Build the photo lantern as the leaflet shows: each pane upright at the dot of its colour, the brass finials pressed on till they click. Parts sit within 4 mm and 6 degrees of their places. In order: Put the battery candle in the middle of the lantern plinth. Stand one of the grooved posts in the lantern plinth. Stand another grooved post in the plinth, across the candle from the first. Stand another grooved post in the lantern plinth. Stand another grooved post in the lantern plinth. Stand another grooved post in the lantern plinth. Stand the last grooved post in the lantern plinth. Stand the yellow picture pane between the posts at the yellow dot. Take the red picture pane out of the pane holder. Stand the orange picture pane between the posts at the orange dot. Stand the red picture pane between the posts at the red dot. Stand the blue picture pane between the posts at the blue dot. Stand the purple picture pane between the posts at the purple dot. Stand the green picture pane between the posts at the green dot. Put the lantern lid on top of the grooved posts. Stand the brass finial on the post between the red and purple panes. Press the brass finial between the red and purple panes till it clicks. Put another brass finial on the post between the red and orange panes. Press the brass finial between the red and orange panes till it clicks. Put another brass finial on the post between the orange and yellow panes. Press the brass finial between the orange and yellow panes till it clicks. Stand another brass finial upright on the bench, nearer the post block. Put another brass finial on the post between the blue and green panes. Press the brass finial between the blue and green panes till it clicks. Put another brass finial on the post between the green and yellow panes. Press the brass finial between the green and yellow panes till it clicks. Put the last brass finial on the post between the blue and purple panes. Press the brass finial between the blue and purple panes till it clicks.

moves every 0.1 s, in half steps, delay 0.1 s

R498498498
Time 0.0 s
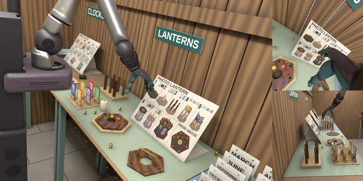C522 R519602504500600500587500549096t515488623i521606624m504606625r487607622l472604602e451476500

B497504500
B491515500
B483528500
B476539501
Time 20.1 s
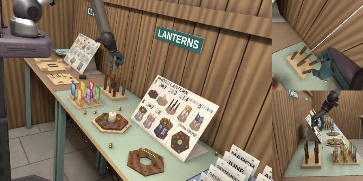C522 R480608606502600503554497584019t515523624i515571626m506543574r490540566l479539560e437478556

R490594525502482500500e526584546
R495598511502486500500
R498584500
R498566496500496500500
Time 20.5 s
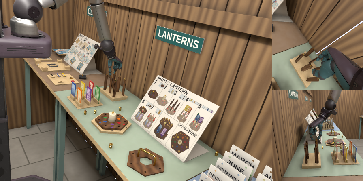C522 R479623610502600503546496589019t515523624i515571626m506543574r490540566l479539560e442492563

R498540496
hold
hold
hold
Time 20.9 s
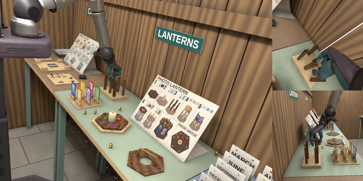C522 R479630610502600503545497589019t515523624i515571626m506543574r490540566l479539560e442497565

hold
R498500498t500506500i500494500
R496500500
Ri500494500
Rt500505500i500494500
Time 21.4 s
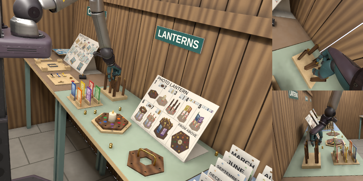C522 R479630610502600503545496589012t515528624i515566626m506543574r490540566l479539560e442497565

Rt500504500i501494500
Rt500504500i501494500
Rt500504500i501494500
Rt500504500i500494500
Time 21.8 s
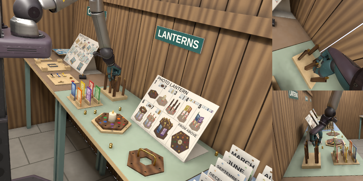C522 R479630610502600503545496589003t515533624i516559626m506543574r490540566l479539560e442497565

Rt500505500i501494500
Rt500501500
Rt500507498i501492497m500500499r500500499l500500499
Rt501513495i502486494m500500497r500500497l501500497
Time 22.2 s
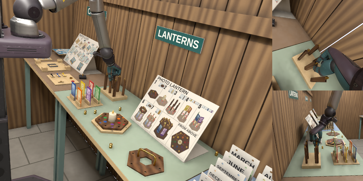C522 R479630610502600503545496589000t515534625i517556627m506543574r490540566l479539560e442497565

Rt502519493i503483492
Ri503484493m500500497r500500497
Ri502483493m500500497r500500497l501500497
Ri501482493m500500497r500500497
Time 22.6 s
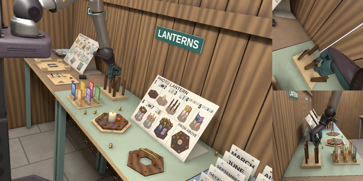C522 R479630610502600503545496589000t515536624i518554626m506543571r490540563l479539557e442497566

Rl502499500
Rl501499501
hold
Rl501499502
hold
Ri503482492
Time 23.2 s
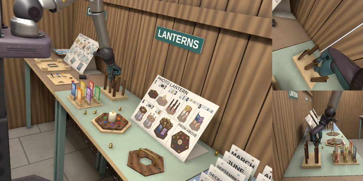C522 R479630610502600503545496589000t515535624i516554626m506543568r490540561l480537557e442497565

hold
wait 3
R498472496
R498442496
R500404496
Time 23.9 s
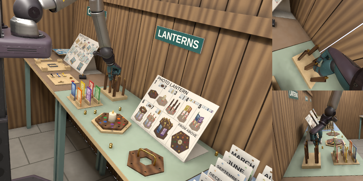C522 R479626610502600503545496589000t515535624i516554626m506543568r490540561l480537557e442493564

R500386496
R500392498
R500416498
R498450496
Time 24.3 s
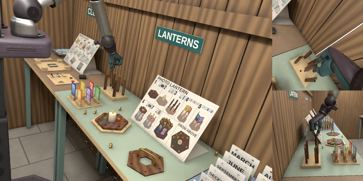C522 R479609610502600503545496589000t515535624i516554626m506543568r490540561l480537557e440479554

R500476498
hold
hold
R498498496
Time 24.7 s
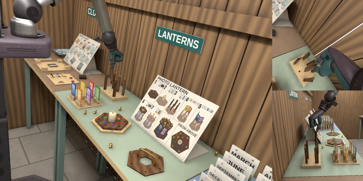C522 R479606610502600503545496589000t515535624i516554626m506543568r490540561l480537557e440477552

R498498496
hold
R499494494
R500478482502498500500
R503460464502494502500
R505456429502490502500e526464413
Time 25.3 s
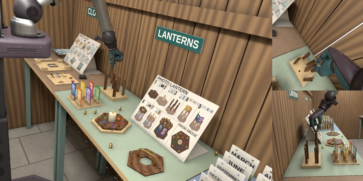C522 R479602607501600504544496590000t515535624i516554626m506543568r490540561l480537557e441475548

R509462397500486502500e532466395
R508478375500486504500
R510488367502486504500
R510496365502486504500
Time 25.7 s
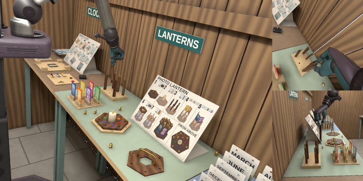C522 R481598589500600504537496593000t515535624i516554626m506543568r490540561l480537557e446469530

R510498365502484504500
R508500365501484506500
R510500365501484506500
R510500365501486506500
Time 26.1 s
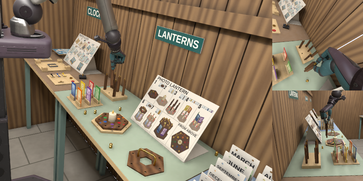C522 R483598563497600505527496596000t515535624i516554626m506543568r490540561l480537557e448467518

R510500365500486504500
R510500365500486504500
R510500365500484504500
R510500365498484504500
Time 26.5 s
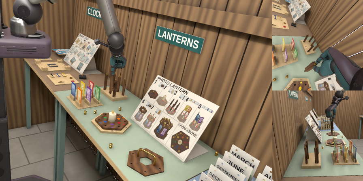C522 R485598540495600505519496598000t515535624i516554626m506543568r490540561l480537557e449468510

R510504367498484504500
R510512367498486504500e523526450
R510524371500486504500
R509546379500486504500
